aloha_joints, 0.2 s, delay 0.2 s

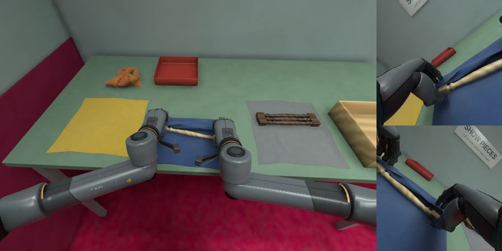R joints 30 56 -71 125 -21 -75 95, 526 -105 32, 47 -2 -88, 88 -4 47, 36, tips 17 21 123, 26 73 125, 6 73 125, -15 73 121. L joints 26 49 -60 118 -19 -63 84, 570 97 33, 47 -3 -88, -88 3 -47, 36, tips 17 -20 124, 26 -73 125, 6 -73 125, -15 -73 121. Torso joints 583. Base. Head 0 49. Camera 128 0 536, 66 0 -75, 0 -100 0
[0.449, 0.861, -1.046, 2.053, -0.335, -1.108, 1.468, 0.38, 0.017, -0.020, 0.124, 0.026, -0.073, 0.125, 0.006, -0.073, 0.125, -0.015, -0.073, 0.121, 0.528, 0.970, -1.234, 2.184, -0.374, -1.307, 1.654, 0.37, 0.017, 0.021, 0.123, 0.026, 0.073, 0.125, 0.006, 0.073, 0.125, -0.015, 0.073, 0.121, 0.583, 0.000, 0.000, 0.000, 0.002, 0.849]

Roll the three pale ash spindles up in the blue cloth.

[0.452, 0.861, -1.044, 2.050, -0.331, -1.106, 1.466, 0.37, 0.017, -0.020, 0.124, 0.026, -0.073, 0.125, 0.006, -0.073, 0.125, -0.015, -0.073, 0.121, 0.543, 0.958, -1.221, 2.146, -0.354, -1.281, 1.648, 0.37, 0.017, 0.021, 0.123, 0.026, 0.073, 0.125, 0.006, 0.073, 0.125, -0.015, 0.073, 0.121, 0.583, 0.000, 0.000, 0.000, 0.003, 0.848]
